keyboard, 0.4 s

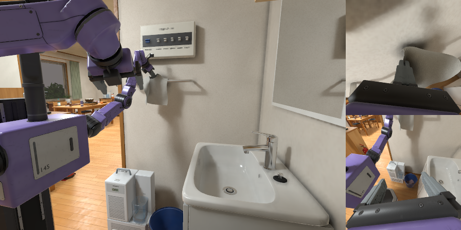R -146 -4 492, -3 50 86, 99 -13 11, 94. L -153 -91 1366, 37 59 71, 65 38 -66, 2. Camera 1203, 0 16 99, 100 0 0

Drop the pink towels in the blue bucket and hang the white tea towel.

L> d1 f8 w2 k3 q2 l2 x2
